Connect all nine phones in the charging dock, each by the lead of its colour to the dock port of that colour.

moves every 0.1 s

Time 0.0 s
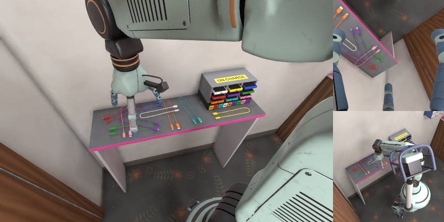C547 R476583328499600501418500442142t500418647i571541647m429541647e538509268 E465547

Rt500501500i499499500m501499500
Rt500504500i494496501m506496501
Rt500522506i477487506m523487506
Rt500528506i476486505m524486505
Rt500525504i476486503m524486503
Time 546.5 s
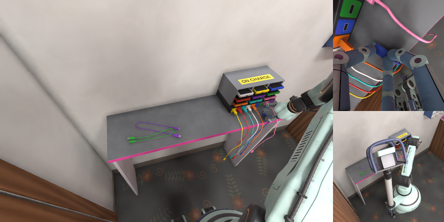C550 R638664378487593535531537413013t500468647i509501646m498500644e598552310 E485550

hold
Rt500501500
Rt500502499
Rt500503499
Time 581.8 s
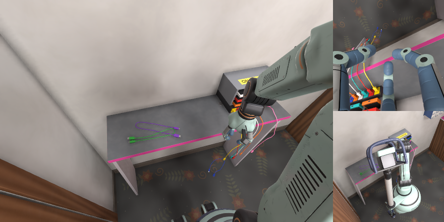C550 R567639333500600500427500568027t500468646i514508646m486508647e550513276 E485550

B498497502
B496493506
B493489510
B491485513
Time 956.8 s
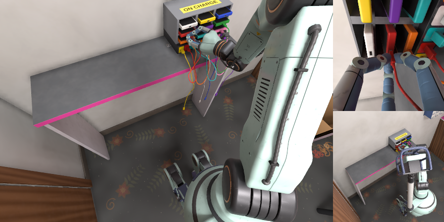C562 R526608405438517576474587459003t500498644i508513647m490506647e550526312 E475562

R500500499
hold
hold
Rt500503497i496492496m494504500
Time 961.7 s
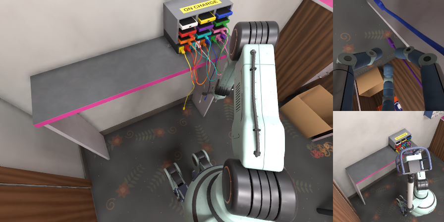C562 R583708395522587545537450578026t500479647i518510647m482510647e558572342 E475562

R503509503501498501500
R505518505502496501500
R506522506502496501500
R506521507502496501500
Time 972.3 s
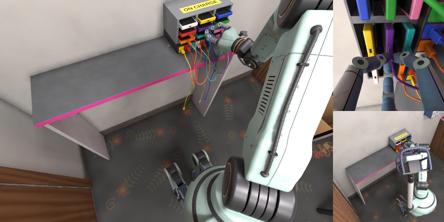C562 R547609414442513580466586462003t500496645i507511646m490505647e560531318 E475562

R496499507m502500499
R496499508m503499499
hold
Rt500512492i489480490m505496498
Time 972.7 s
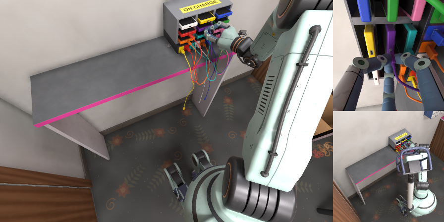C562 R547608415442513580466586462003t500499644i507514646m490507647e559532318 E475562

Rt500512493i489479490m503497499
R497500506501500500500m502498499
hold
hold
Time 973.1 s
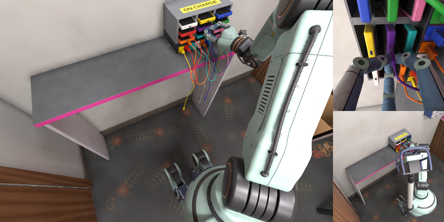C562 R547608415442513580467586462003t500499644i507514646m490507648e559532318 E475562

R496500507
R495500508
R495499509
R496499509
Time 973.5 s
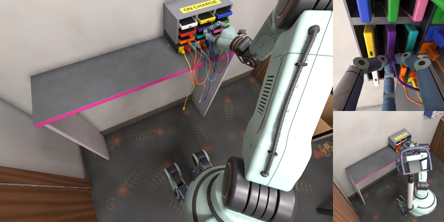C562 R546608416442513580467586462003t500499644i507514646m490508648e559532319 E475562

hold
R496500508
hold
hold
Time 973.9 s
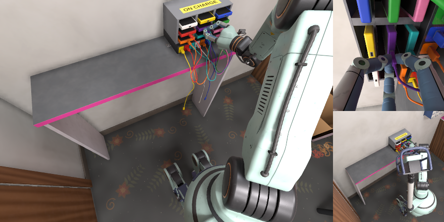C562 R546608416442513580467586462003t500500643i507515647m490508648e559532319 E475562

R498500505
R499500502
hold
hold
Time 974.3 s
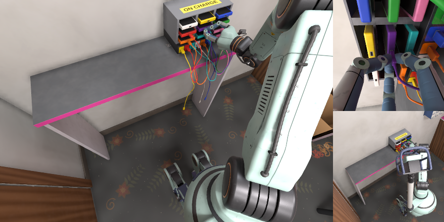C562 R547608415442513580467586462003t500500643i508514647m490508648e559532318 E475562

Rt500495501i501497499m492503499
Rt500486500i510506500
Rt500487498i510506499
Rt500486498i511507499
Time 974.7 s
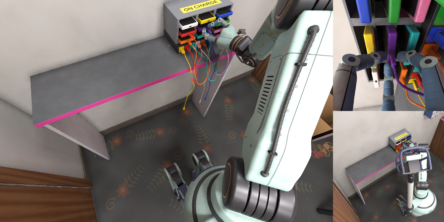C562 R546608416442512580467586463022t500487642i515519646m483510647e559532318 E475562

Rt500490502i504499500
Rt500494504i501494501
Ri499492501
Rt500499503
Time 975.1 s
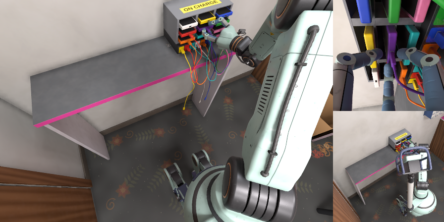C562 R546608416442512580466587463026t500480645i518514647m482511647e559532318 E475562

Rt500499503i499497500
hold
Rt500497502
Rt500496501i500499500
Rt500495500
R502498495t500494500
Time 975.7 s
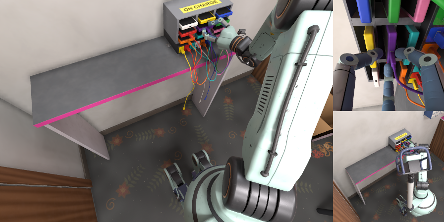C562 R546608416442512581466587463025t500480647i518511647m482511647e559532318 E475562

R506495485t500493499
R512493474499500498500t500496499
R516491465498499494500t500502500i498500500
R519491458497498485500t500504500i499500499
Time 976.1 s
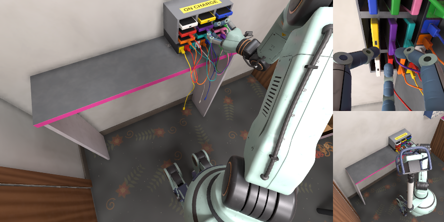C562 R551605405442515580470587462029t500475646i518511647m482511647e560526312 E475562

R520494454495495475500
R519497455494492469500t500502500i501499500
R517500459494490466500
R514505465494489467500
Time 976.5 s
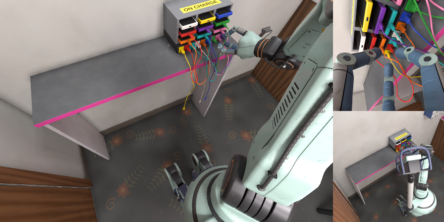C562 R560605386448545573513588455026t500479646i518511647m482511647e555514294 E475562

R511513471493487468500
R508520476493484468500
R505524482493482470500
R503526486493480471500
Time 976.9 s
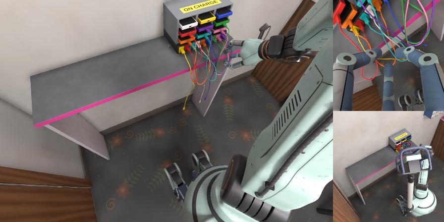C562 R564614375462572558560567456026t500479647i518510647m482511647e550511286 E475562

R501527490494479472500
R500527492495478474500
R499527494495477475500
R498527495496475476500
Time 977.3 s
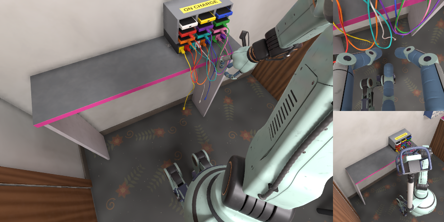C562 R564626371478588541592533478026t500479647i518510647m482511647e549512289 E475562

R498527495496474477500
R498528495497474477500
R497528497498473478500
R497528497498472480500
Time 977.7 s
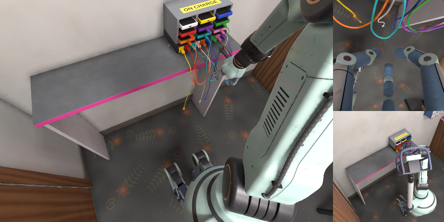C562 R564639369496595532599498517026t500479647i518510647m482511647e547514295 E475562

R498528497498472481500
R498529496498471482500
R498530497499470483500
R498531498500470484500
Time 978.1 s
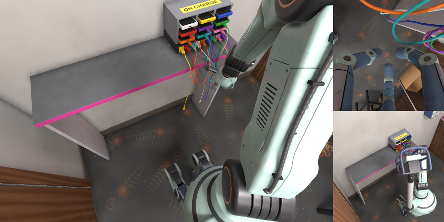C562 R563651368509595531577474558026t500479647i518510647m482511647e546519303 E475562

R498533498500469486500
R499535499500468488500
R500537499500467490500
R500541501501466492500
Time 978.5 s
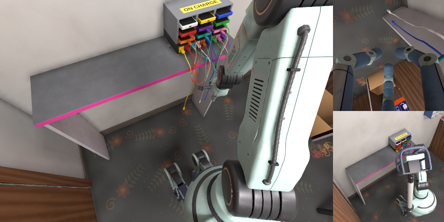C562 R563667367511592537536462585026t500479647i518510647m482511647e546528315 E475562

R501544505503466494500
R501548509504467497500
R501552513506467500500
R500550517507472502500
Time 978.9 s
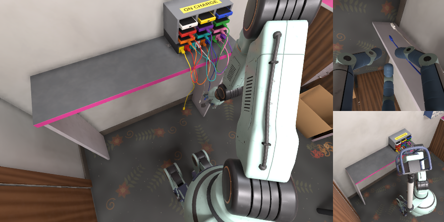C562 R563688372495590544487456589026t500479647i518510647m482511647e555547331 E475562

R498544519506480503500
R496535519504488502500
R496525517502495501500
R496515512
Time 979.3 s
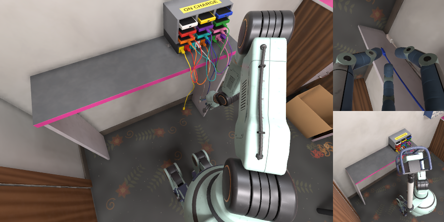C562 R561704380483587547470450582026t500479647i518510647m482511647e560565339 E475562

R499506505
R500501501
hold
hold
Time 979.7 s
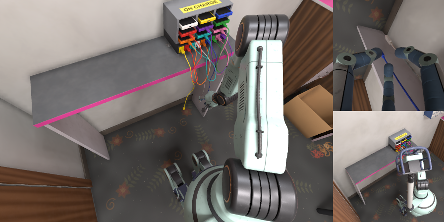C562 R560705381483587547471450581026t500479647i518510647m482511647e559566340 E475562

R499510502500503500500
R497521503501505500500
R496525504501506500500
R497523505501505500500
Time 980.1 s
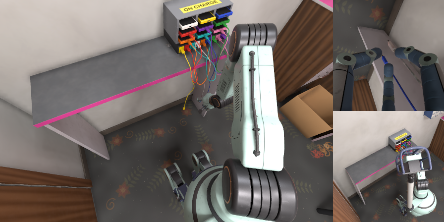C562 R559714383486586549476449583026t500479647i518510647m482511647e558573343 E475562

R497518509500503500500
R496512513
R496508512
R497505509
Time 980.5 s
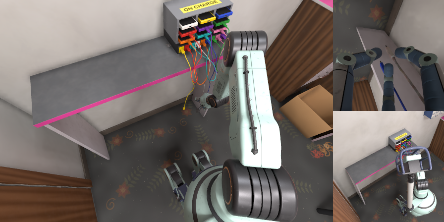C562 R557719387487586549478449583026t500479647i518510647m482511647e556580344 E475562

R499502505
hold
hold
R500501501
R500502502
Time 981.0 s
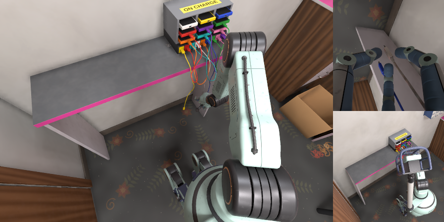C562 R557720389487586549478449583026t500479647i518510647m482511647e556581345 E475562

R499502503
R499502503
hold
hold
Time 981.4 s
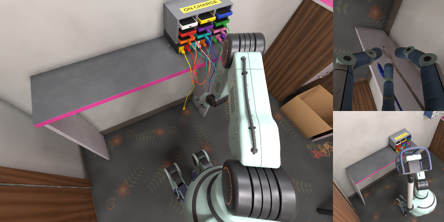C562 R557720389487586549478449583026t500479647i518510647m482511647e556582345 E475562

hold
Rt500519497i486492497m509494500
Rt500520496i485491496
Ri485492495
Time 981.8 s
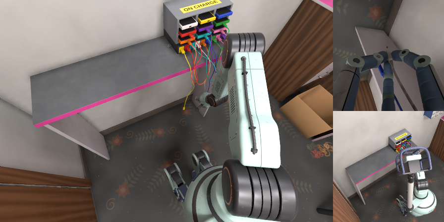C562 R557720389487586549478449583006t500492646i510508646m489506647e556582345 E475562

Rt500514494i484489491
Rt500518491
Rt500521488m502500499
Ri487485491m504499499
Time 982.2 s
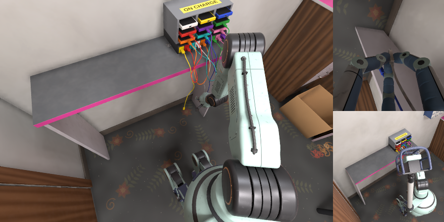C562 R557720389487586549478449583004t500496645i507512646m490507647e556582345 E475562

Rt500517489i487483490m505497497
Rt500516490i487481490m506495497
hold
hold
hold
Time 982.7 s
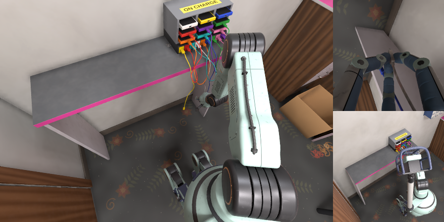C562 R557720389487586549478449583003t500496645i507512647m490506647e556582345 E475562

R504496490
R508490479
R510480473497501497500
R511468472493502494500
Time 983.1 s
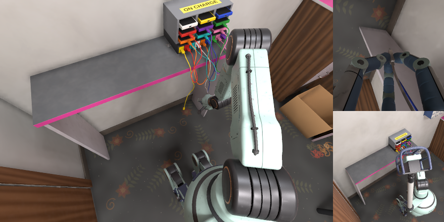C562 R560716382489587548478451584003t500496645i507512647m490506647e557576343 E475562

R510453476491501491500
R509442481490501488500
R507436486490501488500
R506434490490500489500
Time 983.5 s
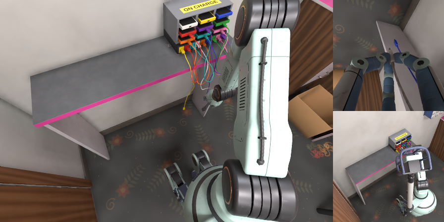C562 R564692373504593536473466590003t500496645i507512647m490506647e552550333 E475562

R505433494490500491500
R503433497490502493500
R502433499491503496500
R500432501492503500500
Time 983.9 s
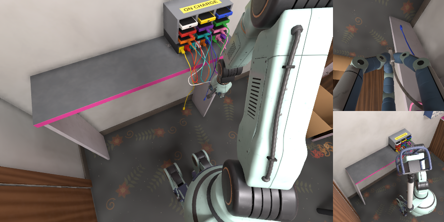C562 R567663370514596523472481594003t500496645i507512647m490506647e547528315 E475562

R499432502492502503500
R498432503493502505500
R497432504495502507500
R495433505497501509500
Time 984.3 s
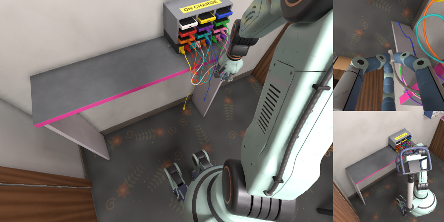C562 R566634370508599514476488596003t500496645i507512647m490506647e546516298 E475562

R493432506499499510500
R492434505501498509500
R495437504502498507500
R497443503502500505500
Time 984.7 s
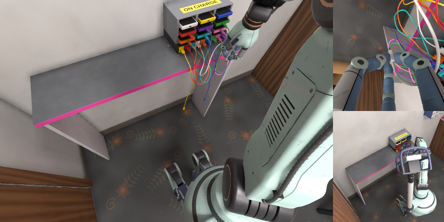C562 R562605372495599515476484596003t500496645i507512647m490506647e545510285 E475562

R498455502501509505500
R498466502500519506500
R498477502499529508500
R498485502498537510500
